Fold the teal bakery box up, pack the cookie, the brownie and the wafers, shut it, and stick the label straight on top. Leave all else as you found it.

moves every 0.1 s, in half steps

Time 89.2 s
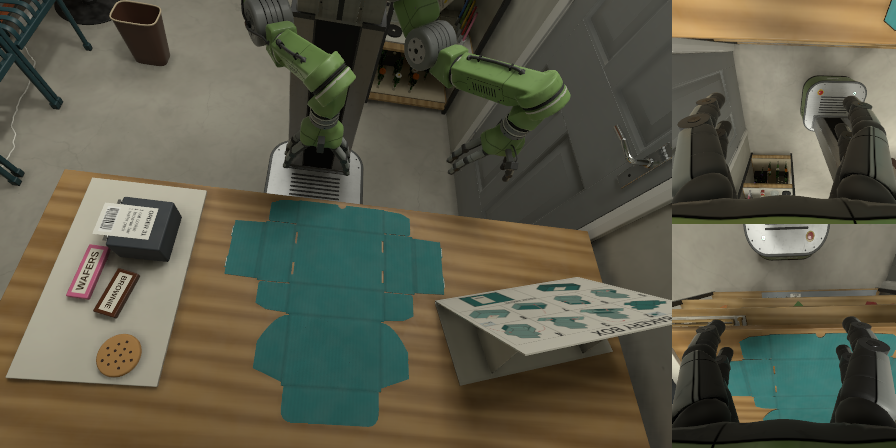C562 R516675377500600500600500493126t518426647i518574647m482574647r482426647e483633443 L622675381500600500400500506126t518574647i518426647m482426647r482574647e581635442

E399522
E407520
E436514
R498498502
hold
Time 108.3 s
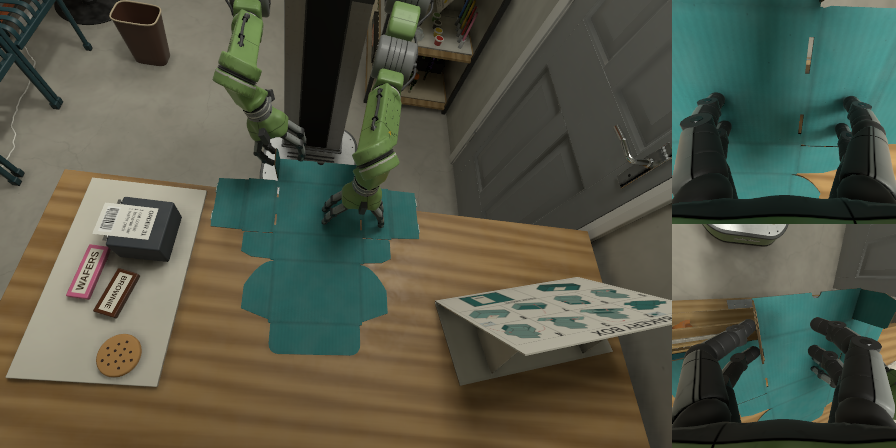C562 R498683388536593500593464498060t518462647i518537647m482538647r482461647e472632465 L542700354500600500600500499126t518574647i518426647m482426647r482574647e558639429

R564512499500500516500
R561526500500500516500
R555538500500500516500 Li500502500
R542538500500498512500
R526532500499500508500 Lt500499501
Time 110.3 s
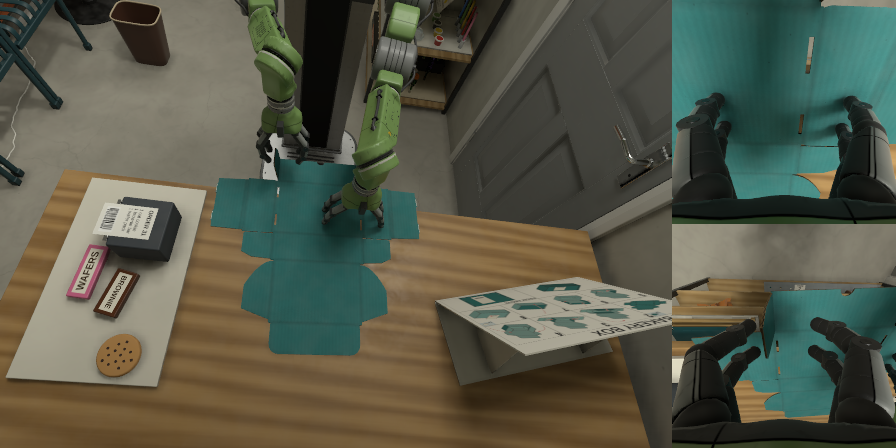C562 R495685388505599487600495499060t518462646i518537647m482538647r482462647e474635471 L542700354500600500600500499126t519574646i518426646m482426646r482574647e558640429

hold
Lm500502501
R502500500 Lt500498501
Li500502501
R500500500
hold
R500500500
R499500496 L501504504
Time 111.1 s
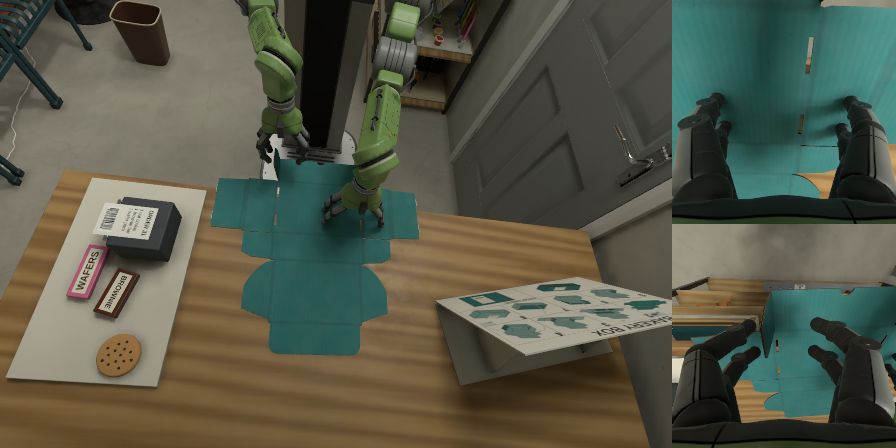C562 R495685388505599487600495499060t518462646i518537647m482538647r482462647e474635471 L542700354500600500600500499126t519574647i518426647m482426647r482574647e558640429

R496500474504500501500 L501486508
R492502447508500503500 L504468518r500498500
R490502417513500504500 L514464540t500500499i500500501m500500501r500499500
R486500401514500502500 L524476569500502500500t500501499i500499499m500499499r500501499
R480496402505502495500 L528488595
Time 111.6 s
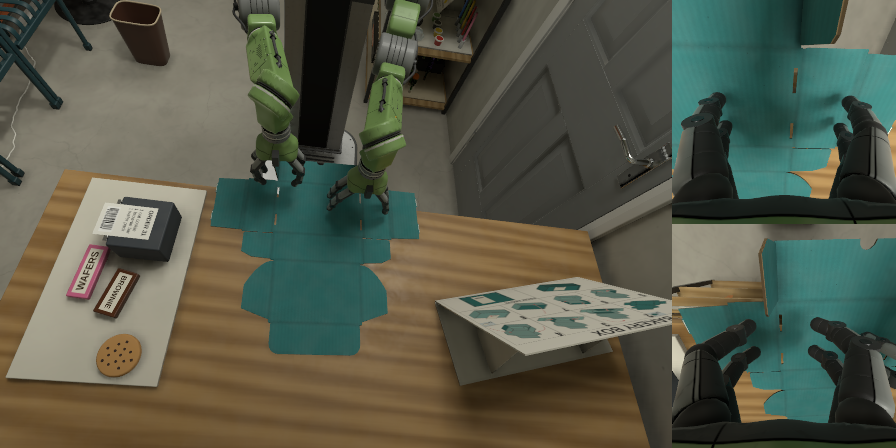C562 R493686370504600497600496499060t518462646i518537647m482538647r482462647e477630451 L546694363500600499600500498126t519573646i518427647m482427647r482573647e560642437

R474496413496500486500 L523492608t500501500
R470496428486500476500 L514498611r500501500
R465494438479500469500 L506504600i500499500m500499500
R464496443477502467500 L500522571
R466498442475500467500 L499534538
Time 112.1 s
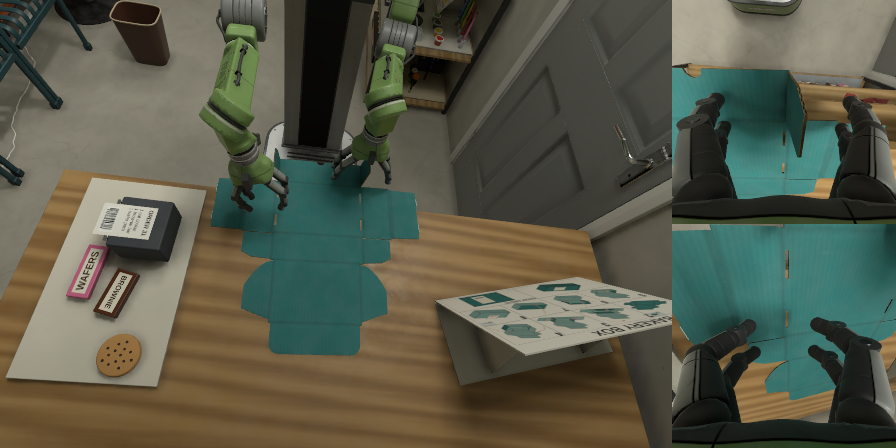C562 R485684352526595485596474500060t518462646i518538647m482538647r482462647e471629439 L548696386500600499600500498126t519574647i518426646m482426646r482574647e564648459

R468500442477500467500 L500528516
R470500442477500467500
R470500444477502467500
R468502448477500467500 L501502504
R468512458477500467500 L501510504
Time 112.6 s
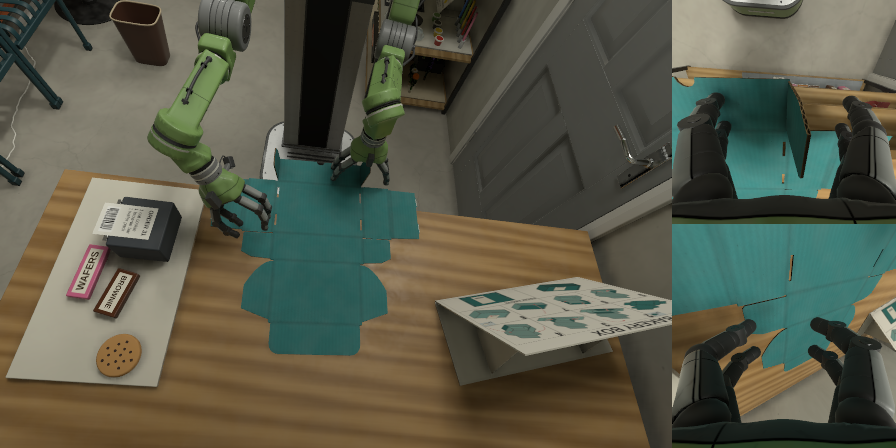C562 R478685336552579469585447508060t518462646i518538647m482538647r482462647e461630433 L548699387500600500600500498126t519574647i518426646m482426646r482574647e565650461

R467524466479500467500 L500518502
R471534480482502472500 L500522502
R480534491485502478500 L500524502
R506524501 L502516502
R529508502497500496500 Lm500501500
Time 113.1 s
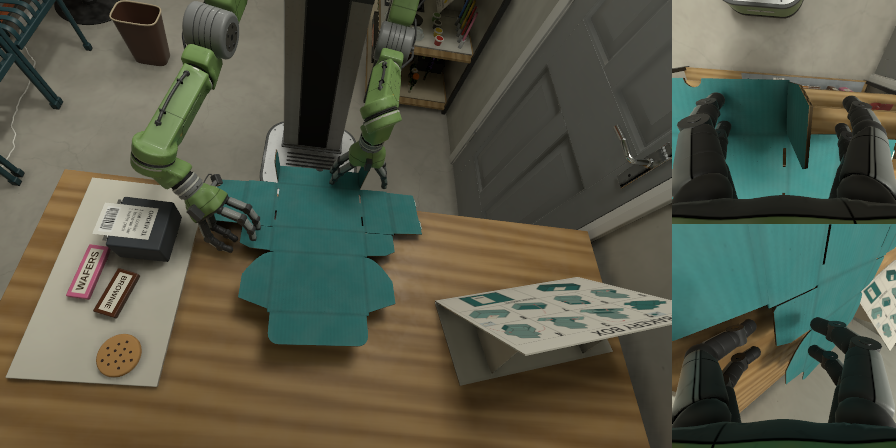C562 R475691332566564460573434514060t518462646i518538647m482538647r482462647e454633430 L548704387500600500600500498126t519574647i518426646m482425646r482574647e565651462

R543498502e510500499 Le499508496
R541498502 L502496502
R527498502 L500482502
L500464500m500502501
R500498502 L499454496
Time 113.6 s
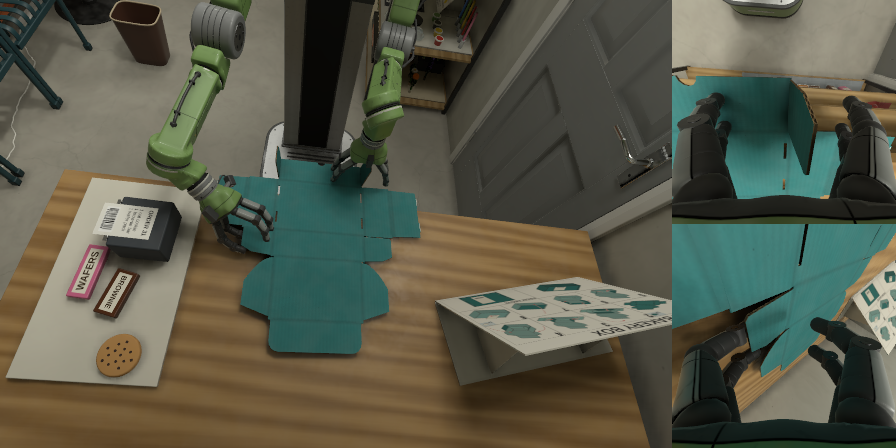C562 R482691332566564460574434514060t518461646i518538647m482538647r482462647e457633430 L548699387500600499600500498126t519574647i518426646m482426646r482574647e565651461

L500456486
Rt500501500 L499468462m500499500
L499482437m500499500
L492492418
L483498409
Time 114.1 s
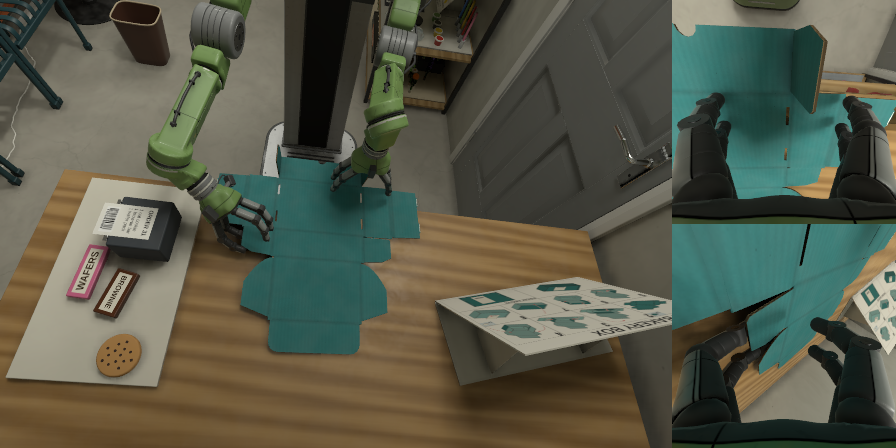C562 R482691332566564460574434514060t518462647i518538647m482538647r482462647e457634430 L547694372500600500600500498126t519574647i518426646m482425647r482574647e563646449

L468500414
L457502425
L462512449
L476524471
L489534491
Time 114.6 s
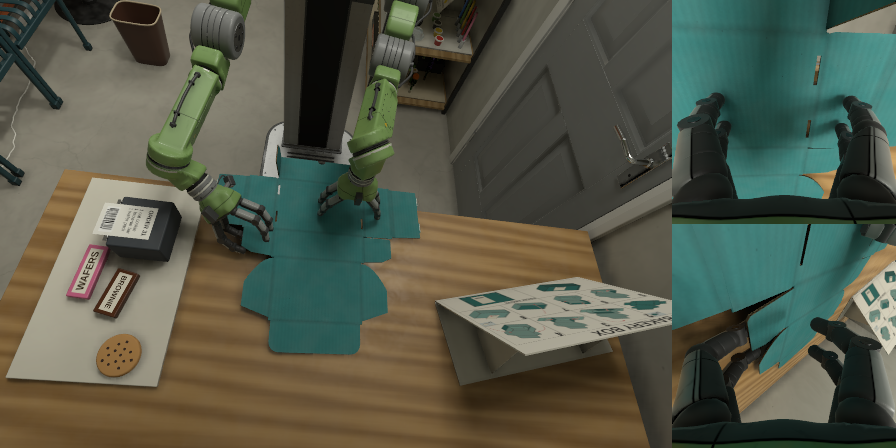C562 R481692332566564460573434514060t518462647i518538647m482538647r482462647e457634431 L539697358500600500600500498126t519574647i518426646m482426647r482574647e557640433

L498536498
L500524502
Lm500501500
hold
L503512504
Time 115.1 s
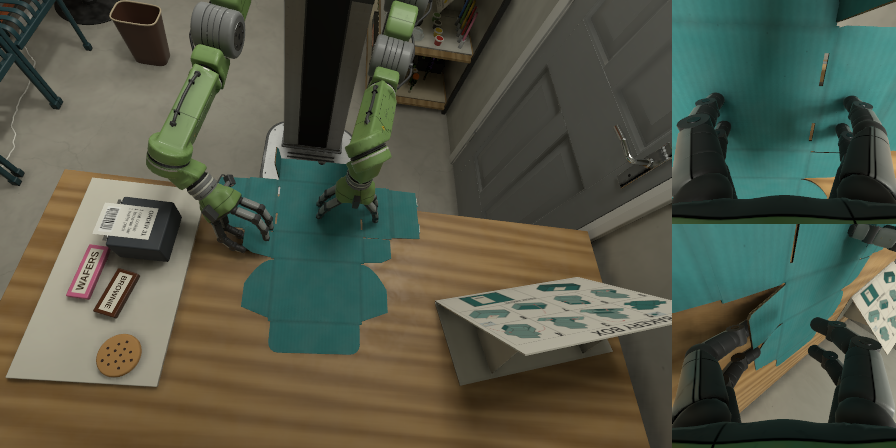C562 R481691332566564460573434514060t518462647i518538647m482538647r482462647e457634430 L539700357500600499600500498126t519574646i518425646m482425646r482575646e557641433

hold
R502496500 Li500501501m500501501
R510482503503502506500
R523466505506502513500t501501500e520500511 Lm500502501e500502500
R539458505511500521500 Lt499499501i500502501
R549462501516500528500
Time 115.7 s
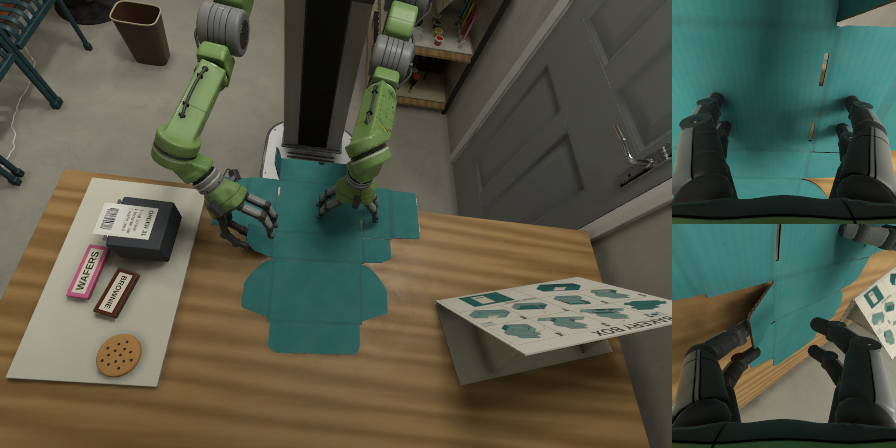C562 R485686333560571462579439511060t519461647i518538647m482538647r482462647e461633432 L539700357500600499600500498126t519575646i518425647m482426647r482575646e557641433

R559470500519500532500t500502500 Lr500499501
R563482501519502532500 Li500502500
R565492501518502528500
R567502501516500526500t499503500r500499500 Lr500498500
R566512497512500525500 Lt500498500
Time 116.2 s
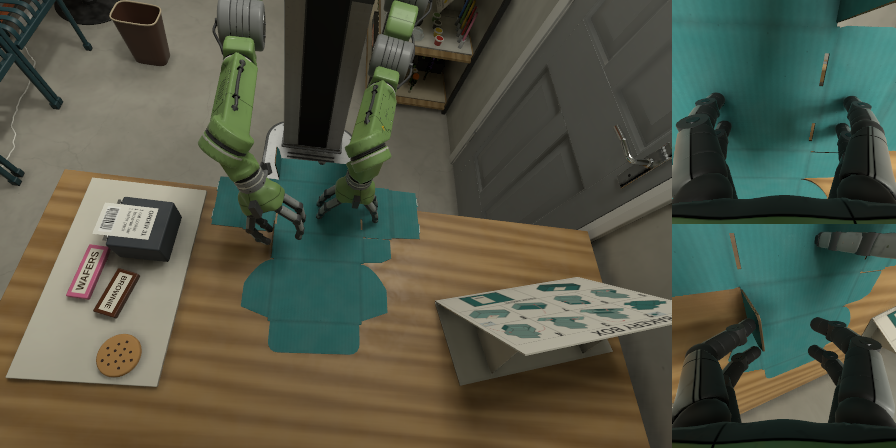C562 R499683333539588474592461503060t519462647i518538647m482538647r482462647e473625426 L539700357500600499600500498126t518575647i518426646m482426646r482575647e557641433

R564522497509502523500
R556532498509502521500
R546538500509500519500 Lr500498501
R532536499506500513500 Lm500503501
R522526501503500510500
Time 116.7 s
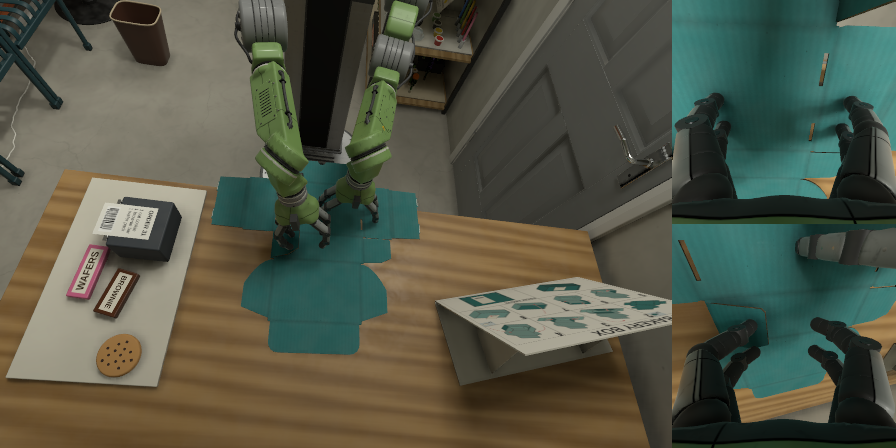C562 R512691332522596481597477500058t518463647i518538647m482538647r482462647e484620419 L539700357500600499600500498126t519574646i518425646m482425646r482574646e557641433

R514520502503502506500t501500500 Lt499498501i500503502
R508514501501502506500t501500499
R490496501499502506500
R470474504495500509500 Lr500498501
R450462507495500511500t500499500 Lt500498501
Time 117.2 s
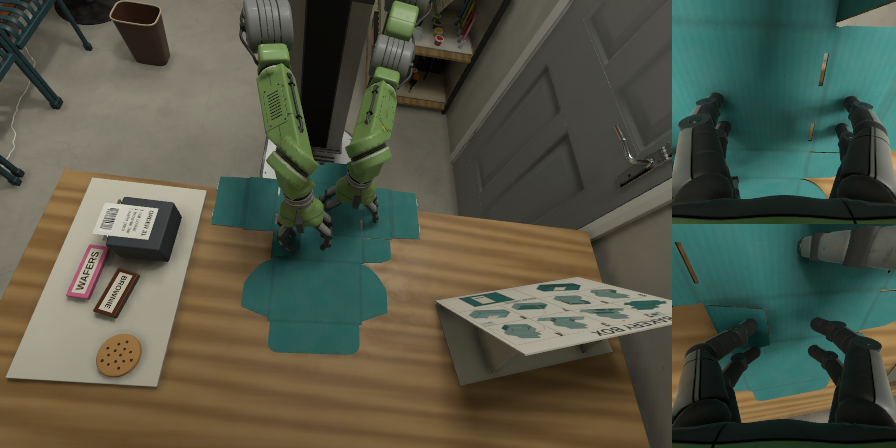C562 R511691332516597481599483499058t519463646i518538647m482538647r482462647e485619419 L539700357500600499600500498126t518574646i518425646m482425646r482574646e557641433

R439464513496502515500
R428480522502502516500t500499501 Li500504501
R426500533508502517500 Lm500504501
R436510531512502514500 Lt500498502m500504502
R449512525510500513500
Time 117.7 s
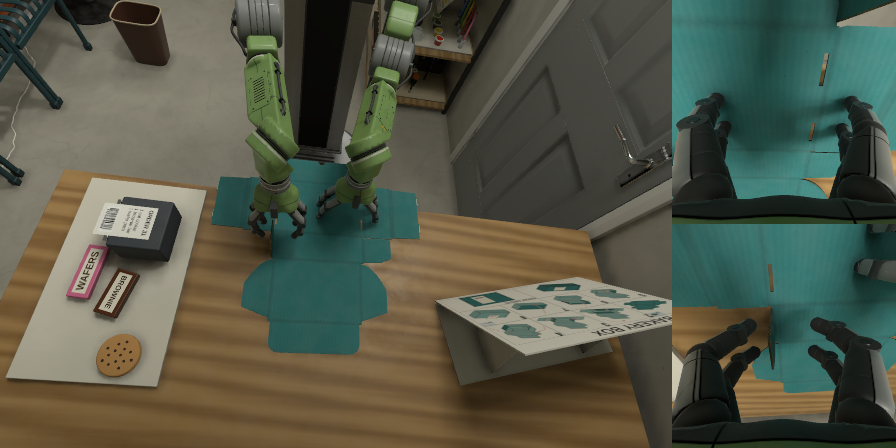C562 R495688338504598482600495498059t519462647i518538647m482538647r482462647e480622425 L539700357500600499600500498126t518574646i518426646m482426646r482574646e557641433

R472506514
R491502505503500504500 L503512504t499497501
Li500503502
Lt499497500
Rt499492500i500508500m500493500r500507500 Lr500497501
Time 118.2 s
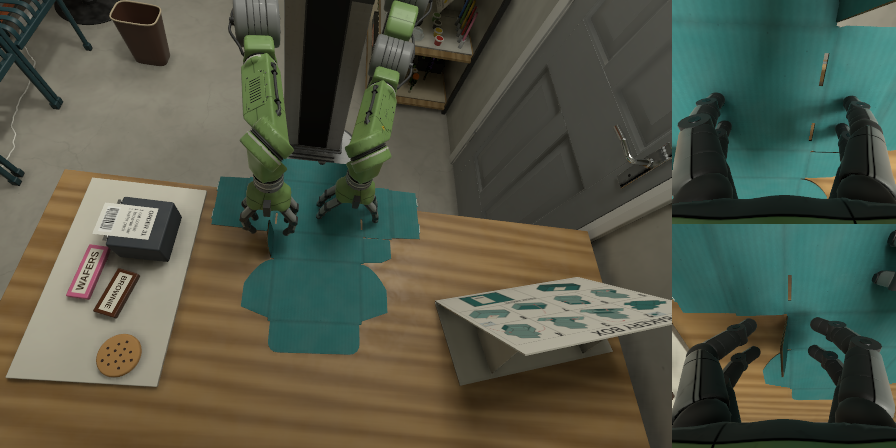C562 R490689340500599486600500498059t519462647i518538647m482538647r482462647e479622425 L539700357500600499600500498126t518574647i518426647m482426647r482574646e557641432

Rt499482500i500516500m500492502r500508502
Rt500490501i500512500m500485497r500515497 Lr500497502
Rt500494502i500509501m500485497r500515497 Lt500497501
Rt500497502i500505501m500485497r500515497
Rt500495501i500505501m500485495r500515495 Li500504501r500497501
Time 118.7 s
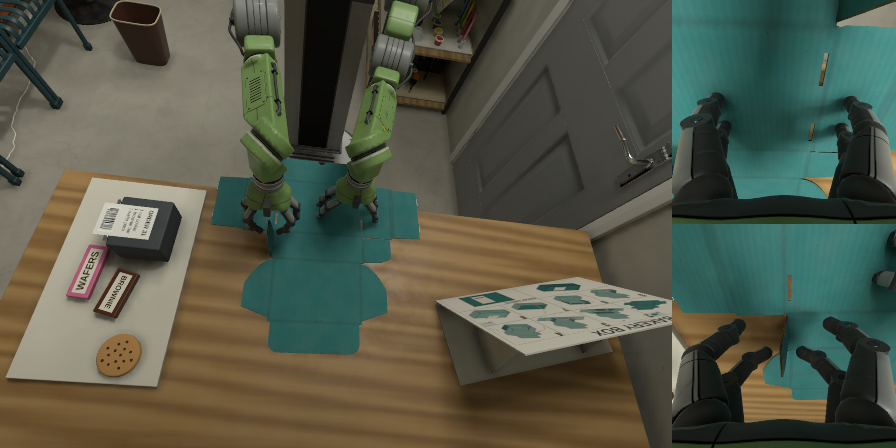C562 R490689340500599486600500498086t518449648i518552647m482522645r482477645e479622425 L539700357500600499600500498126t518574646i518426647m482426647r482574647e557641433

Rt500493501i500505501m500486495r500514495
Rt500492500i500506500m500486494r500514494
Rt500492500i500506500m500487493r500513493 Li500504501
Rt500492499i500506500m500487493r500513493
Rt500492499i500505500m500487493r500513493
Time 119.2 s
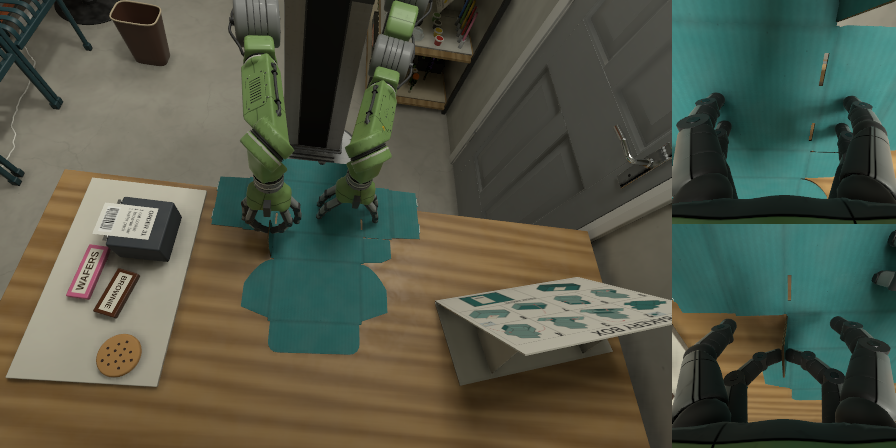C562 R490689340500599486600500498106t518438649i518560648m482507640r482492640e479622425 L539700357500600499600500498126t518574646i518426646m482426647r482574647e557641433

Rt500492499i500505500m500487493r500513493 Lm500504501r500497501
Rt500492498i500505499
Rt500492498i500505500
Rt500493498i500505500 L503520504i500505502
R500498502 L503528504
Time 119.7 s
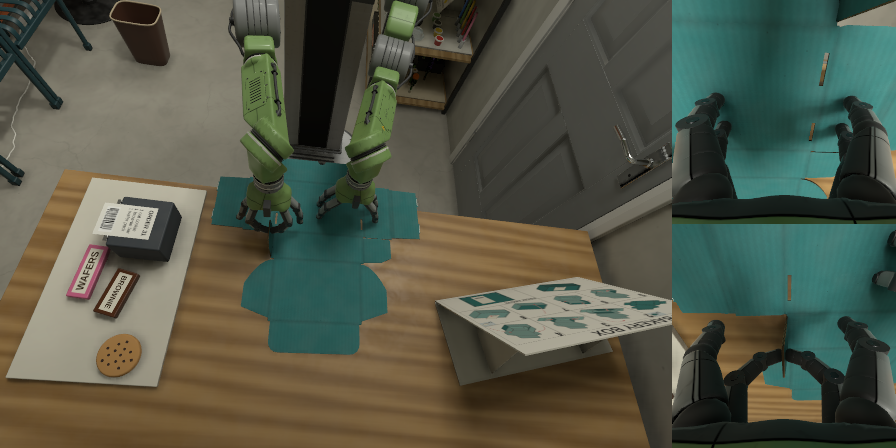C562 R490689340500599486600500498126t518425647i518568648m482507639r482493639e479622425 L539700357500600499600500498126t519574646i518426646m482426646r482574647e557641433

R499494504 L503530504
R499492506
R499492508
R501492510498500500500 Lt499496502
R502490514 L503530506i500505503m500504502r500496501
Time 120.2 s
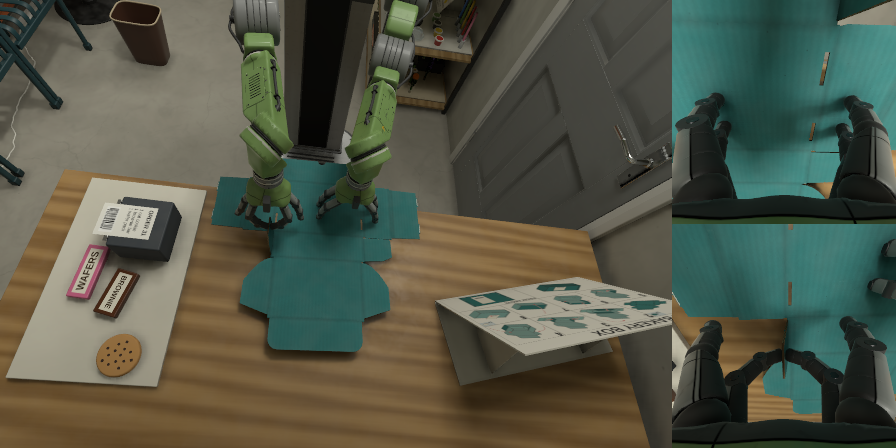C562 R490688342500599486600500498126t518422646i518571648m482507640r482493640e479623427 L539700357500600499600500498126t519575646i518426646m482426646r482575646e557641432

R502492516498500500500
R503496520498502500500
R503500524498502500500 Lt498496502
R502504526498500500500
R502508530498498500500
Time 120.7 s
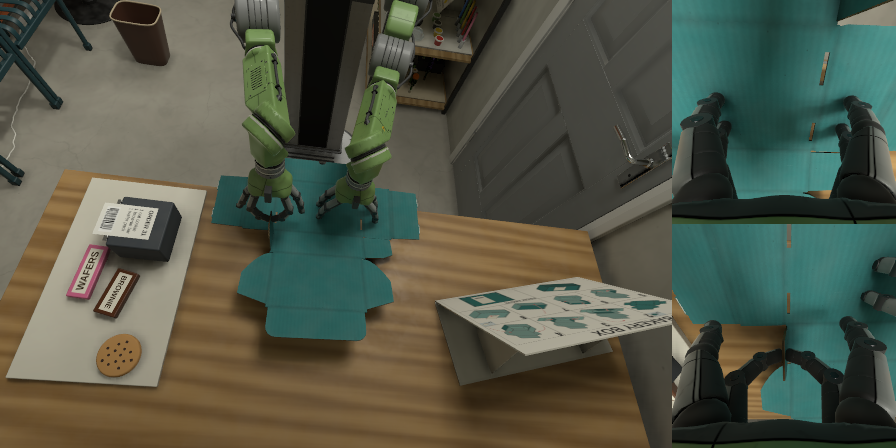C562 R490687347500599483600500497126t518422646i518571648m482507640r482493640e479626433 L539700357500600500600500497126t519575647i518426647m482426647r482574646e557641432

R502512532498500500500 Lr500496502
R504516532498500500500 Li500506502
R503516522
hold
Lt499495502
